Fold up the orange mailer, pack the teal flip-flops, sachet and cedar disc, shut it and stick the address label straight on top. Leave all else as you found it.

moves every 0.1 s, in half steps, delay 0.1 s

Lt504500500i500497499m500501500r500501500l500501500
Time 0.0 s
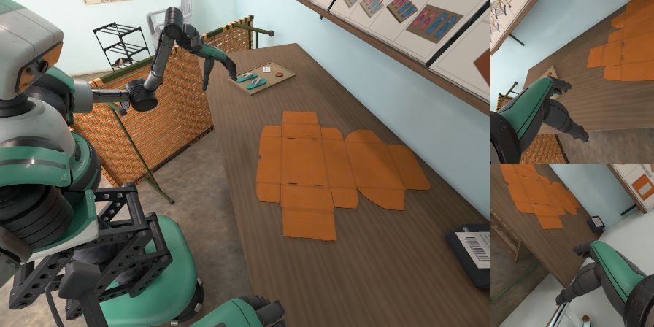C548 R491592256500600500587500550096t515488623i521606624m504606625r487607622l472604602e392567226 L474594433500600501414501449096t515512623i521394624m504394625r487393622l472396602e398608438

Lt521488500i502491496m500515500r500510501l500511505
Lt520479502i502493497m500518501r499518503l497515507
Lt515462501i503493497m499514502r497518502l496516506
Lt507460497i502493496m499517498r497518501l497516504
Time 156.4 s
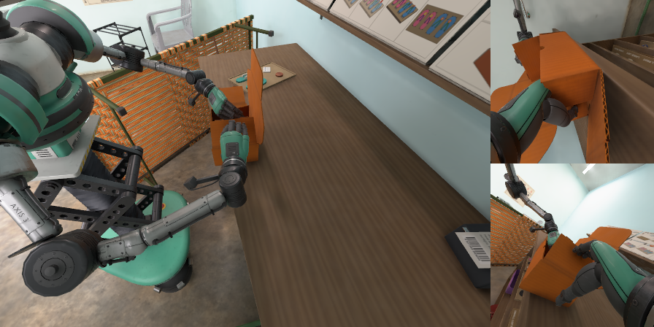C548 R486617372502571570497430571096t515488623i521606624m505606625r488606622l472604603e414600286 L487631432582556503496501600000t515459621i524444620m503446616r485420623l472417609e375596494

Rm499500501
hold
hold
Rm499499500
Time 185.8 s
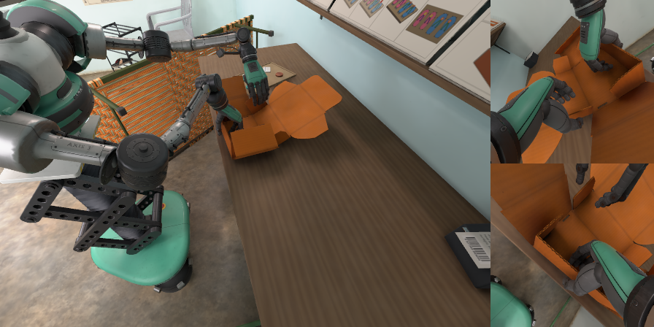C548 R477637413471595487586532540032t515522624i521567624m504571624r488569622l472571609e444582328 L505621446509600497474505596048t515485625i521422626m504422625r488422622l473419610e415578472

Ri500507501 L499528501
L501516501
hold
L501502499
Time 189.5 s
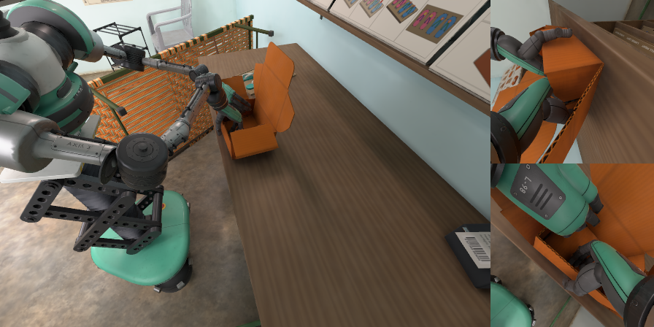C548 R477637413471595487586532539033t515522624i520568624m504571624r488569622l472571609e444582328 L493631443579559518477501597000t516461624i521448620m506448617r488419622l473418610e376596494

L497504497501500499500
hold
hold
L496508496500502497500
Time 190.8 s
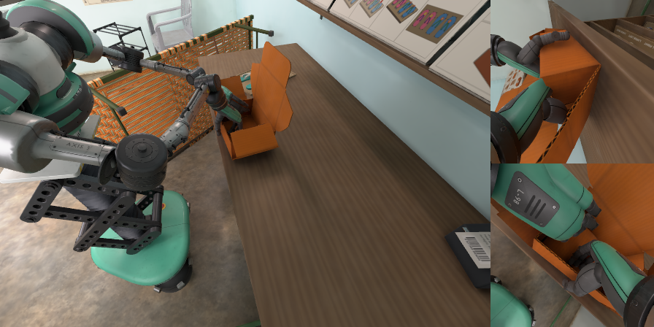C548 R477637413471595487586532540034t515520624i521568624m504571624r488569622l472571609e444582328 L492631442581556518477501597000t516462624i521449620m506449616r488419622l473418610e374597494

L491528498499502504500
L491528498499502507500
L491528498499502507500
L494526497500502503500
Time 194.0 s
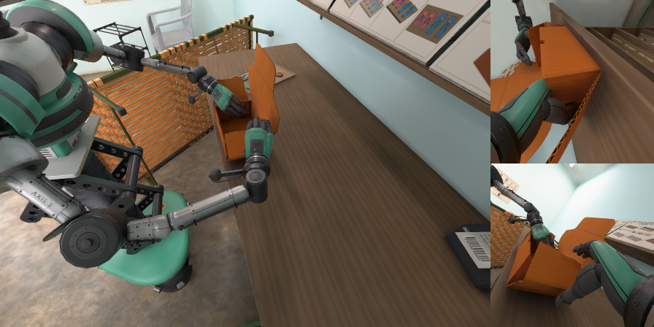C548 R503618377504566575505425566096t515487623i521606624m504606625r488607622l472605602e425598297 L491633442575564517477502597000t513463624i521451619m506449615r488419622l473418610e376596494

R509514508518488489500
hold
hold
hold
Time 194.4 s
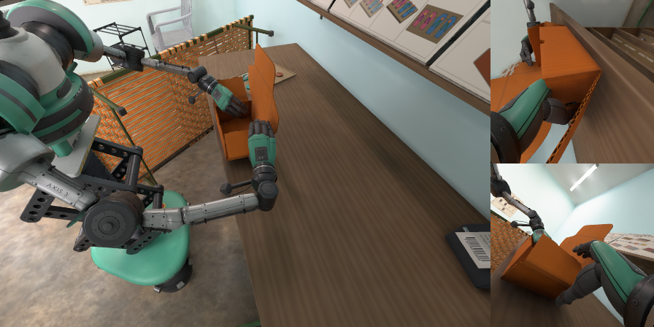C548 R504621379503557582495418557096t515487623i521606624m504606625r488607622l472605602e429600307 L490633442575564517477502597000t513463624i521451619m506449615r488419622l473418610e376596494

R489500498499502499500
R477498496497506500500e469512459
R471498493497510500500
R471496496497508500500
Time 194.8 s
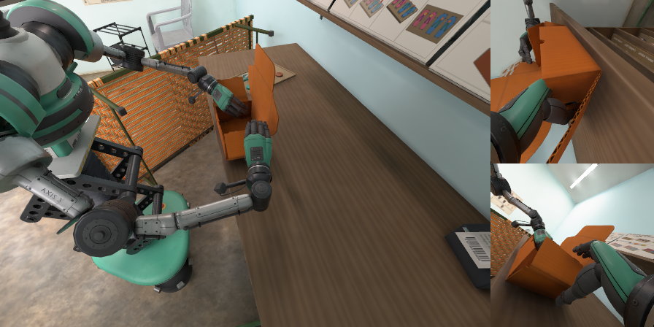C548 R501620378505558581497419558096t515487623i521606624m504606625r488607622l472605602e426601303 L490633442575564517477502597000t513463624i521451619m506449615r488419622l473418610e376596494

R481492512490502499500
R489490530482494500500
R492492539474488499500 L497522503
R489496539473486497500
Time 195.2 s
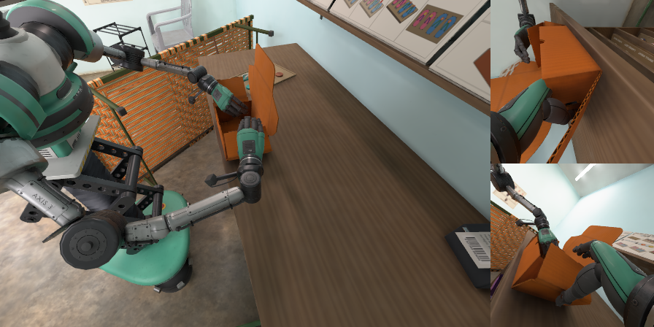C548 R497619381505566575496425566096t515487623i521606624m504606625r488607622l472605602e422601297 L490633441575564517477502597000t513463624i521451619m506449615r488419622l473418610e376596494

R491500534476488497500t500501500
R492502533476490497500
R492502533479492497500
R492502530481492497500e520480510
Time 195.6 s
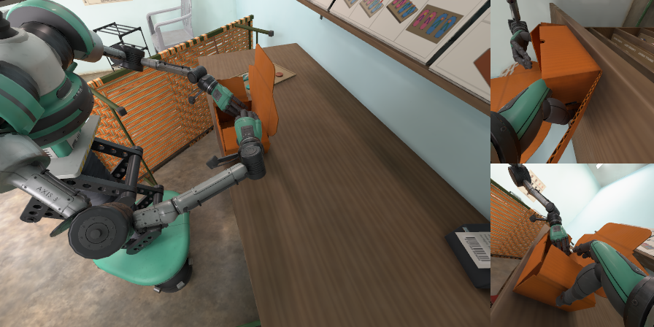C548 R495619388501579561488439578096t515487622i521606624m504606625r488607622l472605602e428596299 L490633441575564517477502597000t513463624i521451619m506449615r488419622l473418610e376596494

R494504524486494498500t501502501e517484508
R498504517491498498500e509490505
R499502510496500499500
hold
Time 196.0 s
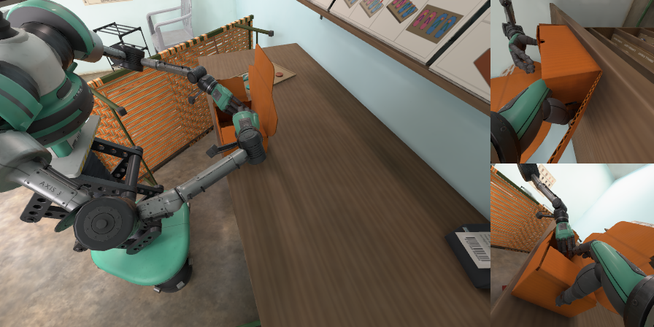C548 R493620392500584554484447583096t516487623i521606624m504606625r488607622l472605602e432593301 L490633441575564516477502597000t513463624i521451619m506449615r488419622l473418610e376596494

Rt500503500
hold
R501502501t499507502i500497501m500497500r500497500l500498501
R499506499500502500500t499505502i500492501m500492500r500492500l500494503
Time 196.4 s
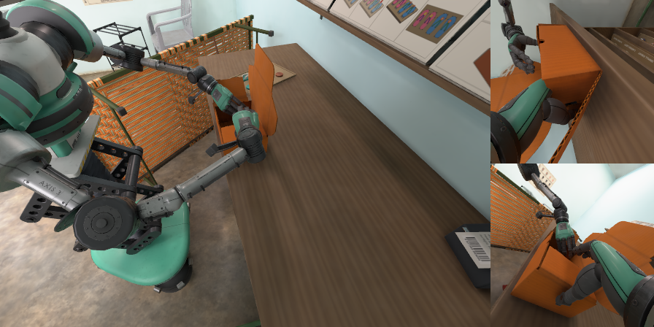C548 R493620393500584554484447583096t516488622i521606624m504606625r488606622l472604602e432593301 L490633441575564516477502597000t513463624i521451619m506449615r488419622l473418610e376596494

R494510495500504500500i500489501m500488500r500489500l500492504
R495512493499504499500i500487500m500488500r500489500
R500514494496502496500i500488500m500488500r500489500l500496502
R503516494491504492500i500488500m500488500r500489500l500493503
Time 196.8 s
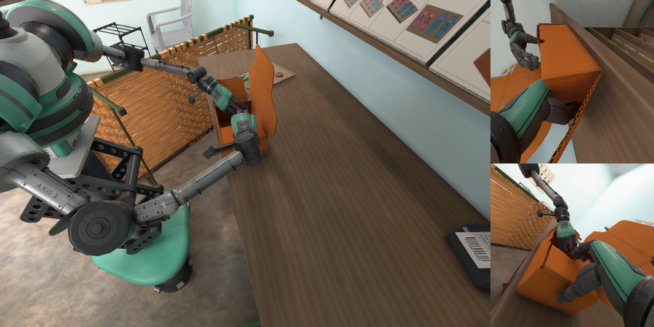C548 R492622391502585553486448584086t514491624i521591625m504593625r488593622l472596606e430594299 L490633441575563516477502597000t512463624i521451619m506449615r488419622l473418610e376596494

R503516494487506488500t501507501i501500500m500501500r500495500l500493503
R503516497479506484500t501510502i500502500m500504500r500499500
R504516501474506482500t500509502i500499500m500501500
R505516507474506482500t500507500i500495500r500497500l500496500
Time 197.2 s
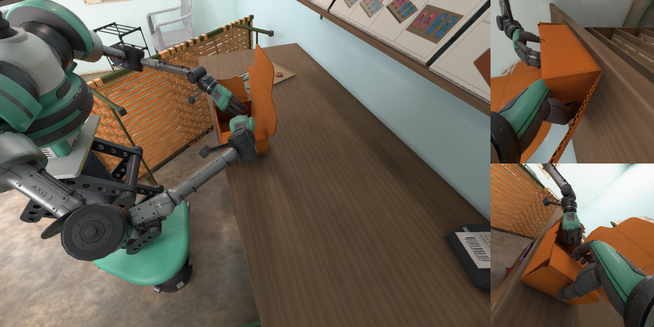C548 R493625390513590541485461591076t515498625i521588625m504590625r488586622l472589609e429592296 L490633441575563517477502597000t512463624i521451619m506449615r488419622l473418610e376596494

R503512508478504483500
R503510505485502489500
R504508501t499502500
hold
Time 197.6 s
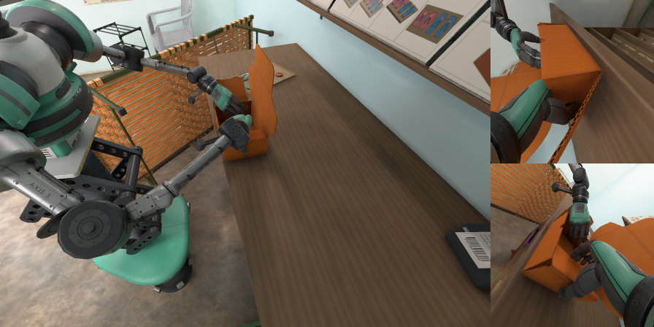C548 R493627390523593529483475595070t516501625i521586625m504587625r488583622l473585609e431589295 L490633441575563517477502597000t512463624i521451619m506449615r488419622l473418610e376596494

hold
R503496497512500508500t499501500i500498500
R503484494526498516500t500501500i500499500
R500480494535496521500t500499500i500501500m500501500r500501500l500501500
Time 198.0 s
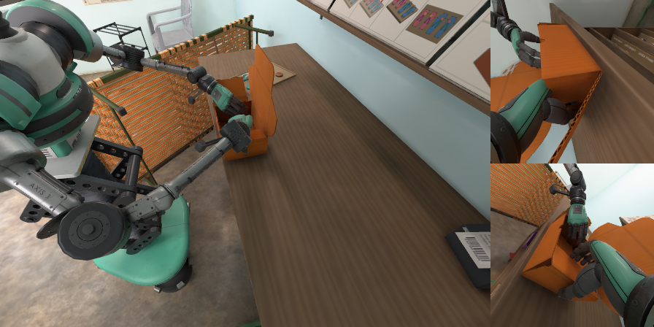C548 R493626390519592534484468594071t515501625i521585625m504587625r488583622l473586609e430590295 L490633441575564516477502597000t512463624i521451619m506449615r488419622l473418610e376596494

R497482497538494521500t501498500i500503500m500502500r500502500l500502500
R499486499533494517500i500504500m500503500r500503500
R500490500526494513500l500502500
R501496501516496509500i500501500l500501500
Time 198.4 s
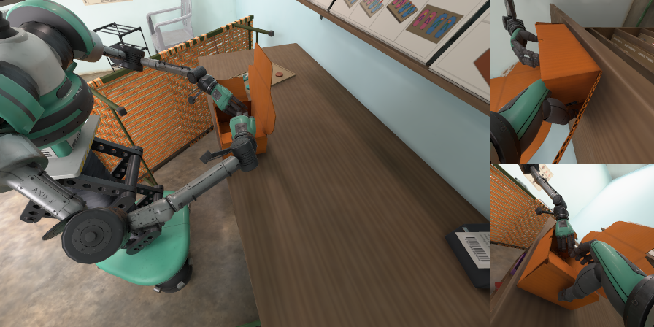C548 R493622390507582557487444582079t514495624i521588625m504589625r488586622l472588609e427595297 L490633441576563516477502597000t512463624i521451618m506449615r488419622l473418610e376596494

R500500503t503504501
Rt503505501
Rt503506502
Rt503507502
R501502501t503508502 L500516503
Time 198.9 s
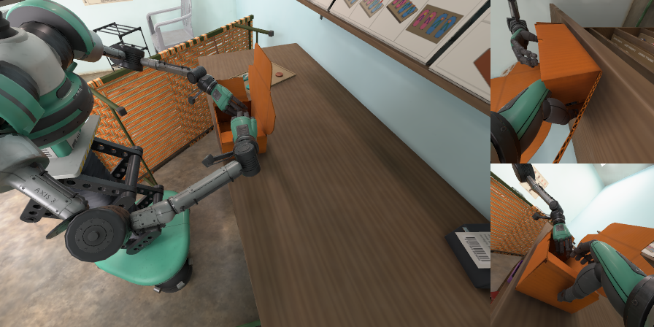C548 R492621390504579561487440579080t514494624i521589625m504590625r488586622l472589609e427597298 L490633441576563516477502597000t512463624i521451618m506449615r488419622l473418610e376596494

R500504500t504508501 L500512503
R500504500t503507501e501496496 L503508503501500499500
R499504501 L503504503
L501504501
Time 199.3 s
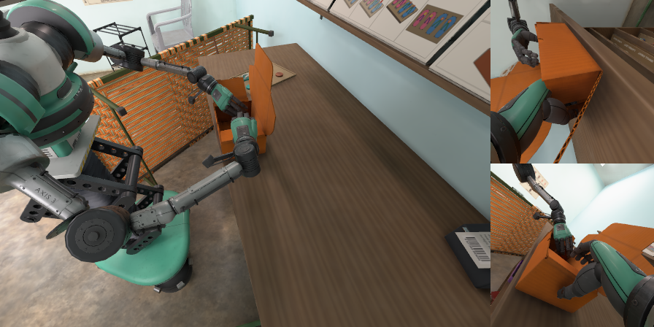C548 R492622389504579561487440579075t516499625i521589625m504590625r488586622l472589609e427597298 L490632441576563516477502597000t512463624i521451618m506449615r488419622l473418610e376596494

Rt501503500 L501504501500500500500
R501500501
Rt500501500
Rt499501500
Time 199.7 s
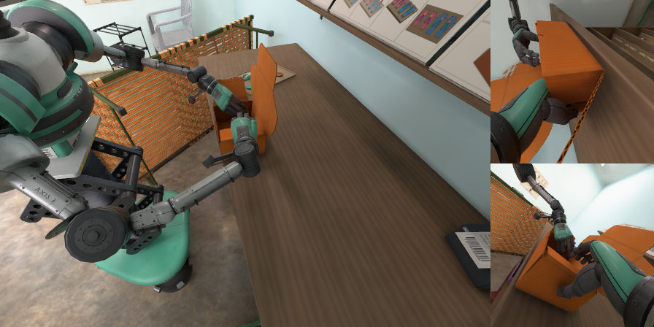C548 R492622389504579561487440579074t518501625i521589625m504590625r488586622l472589609e427596298 L491632441576563516477502597000t513463624i521451618m506449615r488419622l473418610e376596494

Rt497498499i500497500m500497500r500497500l500497500
R496504496497504500500t497497499i500494500m500495500r500496500l500496500 L499508501500500503500
R493506493496506499500i500494500m500495500 L499510501500500506500
R495510493493506496500i500496500m500495500 L499510501500500508500
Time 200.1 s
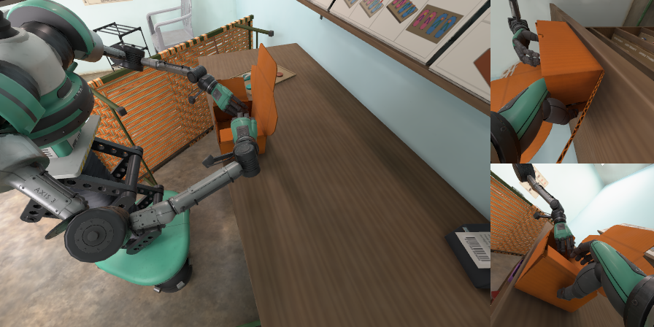C548 R492622389504580560488440579074t516498624i521586625m504587625r488584622l473586609e427596297 L490632441576563516477502597000t512463624i521451618m506449615r488419622l473418610e376596494

R498512496487504494500t500507501m500499500r500497500l500497500 L499512501498500509500
R499512504477504490500t500510501i500498500
R501514511465506485500t500510501i500497500m500499500r500497500l500497500
R501516514459506480500
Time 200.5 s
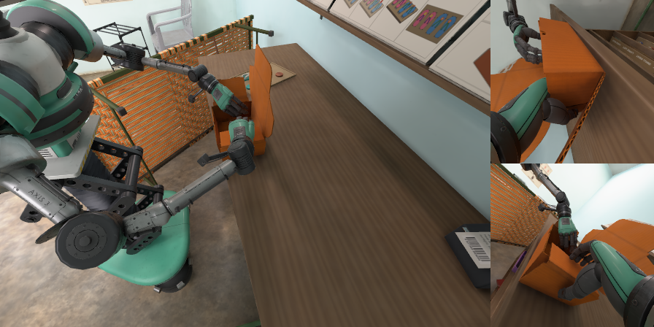C548 R492625388510585551488450586067t515501625i521582625m504584625r488581622l473582609e426595294 L490633441573566516477502597000t512463624i521451618m506449615r488419622l473418610e376595494

R501514514461506478500t500506500i500496500m500498500r500498500l500498500
R502510507475504486500i499494500m500498500r500498500l500498500
Ri499494500m500498500r500497500l500497500
Rt499504500i500495500m500497500r500496500l500497500
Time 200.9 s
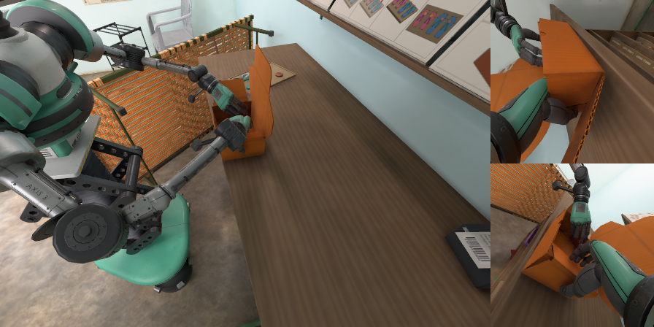C548 R492627390524593527487475596059t516507625i521580625m504582625r488578622l473580609e430589293 L490633441573566516477502597000t512463624i521452618m506449615r488419622l473418610e377595494

R500502500500500500500t500506500i500495500m500496500r500496500l500496500
Rt500507499r500497500
Rt500508499i500495499m500497499r500497500l500497500
Rt500510499i500493499m500496499r500497500l500497500
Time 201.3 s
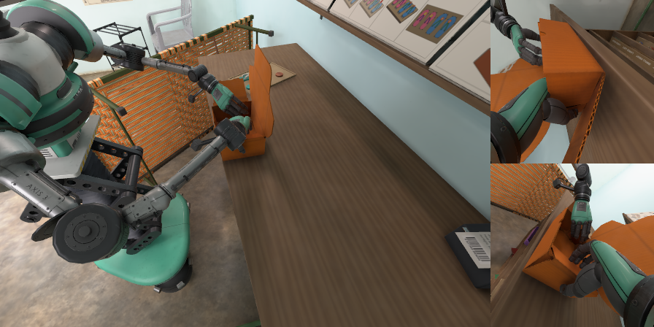C548 R492628389524593527487476596053t515509625i521576626m504578625r488574622l473576609e430589293 L490633441573566516477502597000t512463624i521452618m506449615r488419622l473418610e376595494

Rt500511499i500492499m500494499r500495500l500495500
Rt500511499m500495500
Ri500495499m500495500r500495500l500495500
Rt501508500i500497500
